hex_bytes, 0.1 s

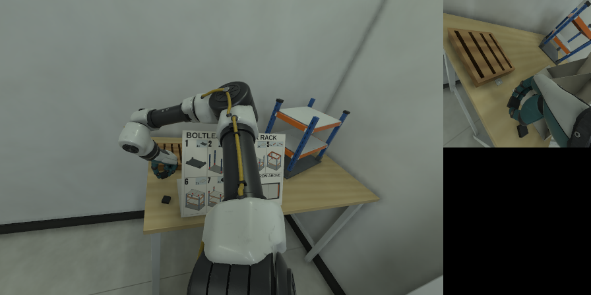R -132 493 532, 0 100 0, 71 0 70, 22, tips 15 28 124, 23 64 125, 6 64 125, -10 40 58, -21 38 54. Base. Head -76 29. Camera 555, 10 53 84, 98 -19 0

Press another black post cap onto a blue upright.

8068087EE800800800EDB800800800800800800800800800800800800800800800800800800800800
